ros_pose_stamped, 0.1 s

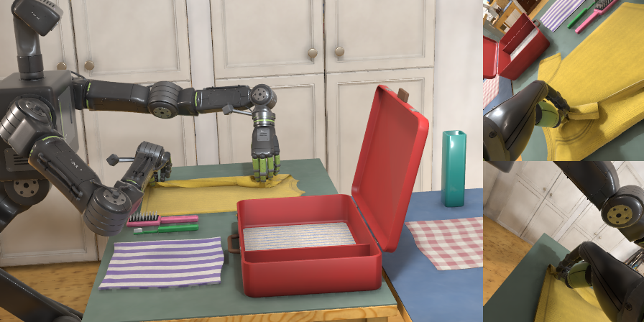R 310 71 33, -1 47 -88, 0 88 47, 0, tips 16 39 125, 22 51 126, 7 50 127, -13 47 121, -28 49 110. L 614 22 41, 0 17 -99, 8 98 17, 0, tips 13 -49 121, 20 -53 125, 5 -58 127, -12 -48 122, -28 -50 110. Base. Camera 514 -2010 672, 2 96 -28, 100 -4 -5
right_pose: {position: {x: 0.3097, y: 0.0709, z: 0.0333}, orientation: {x: 0.000, y: -0.970, z: -0.244, w: 0.003}}
right_gripper: {position: 0.0000}
right_thumb: {thumb_x: 0.0156, thumb_y: 0.0394, thumb_z: 0.1251}
right_index: {index_x: 0.0225, index_y: 0.0509, index_z: 0.1256}
right_middle: {middle_x: 0.0073, middle_y: 0.0498, middle_z: 0.1268}
right_ring: {ring_x: -0.0126, ring_y: 0.0468, ring_z: 0.1214}
right_little: {little_x: -0.0280, little_y: 0.0493, little_z: 0.1095}
left_pose: {position: {x: 0.6139, y: 0.0223, z: 0.0409}, orientation: {x: -0.040, y: -0.996, z: -0.085, w: 0.003}}
left_gripper: {position: 0.0000}
left_thumb: {thumb_x: 0.0125, thumb_y: -0.0490, thumb_z: 0.1206}
left_index: {index_x: 0.0205, index_y: -0.0534, index_z: 0.1254}
left_middle: {middle_x: 0.0050, middle_y: -0.0578, middle_z: 0.1268}
left_ring: {ring_x: -0.0124, ring_y: -0.0476, ring_z: 0.1218}
left_little: {little_x: -0.0281, little_y: -0.0503, little_z: 0.1096}
base: {forward: 0.0000, left: 0.0000, turn_left: 0.000}

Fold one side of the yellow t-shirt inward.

right_pose: {position: {x: 0.3084, y: 0.0720, z: 0.0334}, orientation: {x: 0.000, y: -0.970, z: -0.245, w: 0.003}}
right_thumb: {thumb_x: 0.0204, thumb_y: 0.0789, thumb_z: 0.1035}
right_index: {index_x: 0.0189, index_y: 0.0318, index_z: 0.1157}
right_middle: {middle_x: 0.0048, middle_y: 0.0369, middle_z: 0.1195}
right_ring: {ring_x: -0.0125, ring_y: 0.0466, ring_z: 0.1221}
right_little: {little_x: -0.0279, little_y: 0.0501, little_z: 0.1095}
left_pose: {position: {x: 0.6134, y: 0.0232, z: 0.0417}, orientation: {x: -0.040, y: -0.996, z: -0.085, w: 0.002}}
left_thumb: {thumb_x: 0.0194, thumb_y: -0.0734, thumb_z: 0.1062}
left_index: {index_x: 0.0195, index_y: -0.0337, index_z: 0.1157}
left_middle: {middle_x: 0.0050, middle_y: -0.0443, middle_z: 0.1198}
left_little: {little_x: -0.0280, little_y: -0.0503, little_z: 0.1096}
base: {forward: -0.0001, left: 0.0001, turn_left: 0.000}
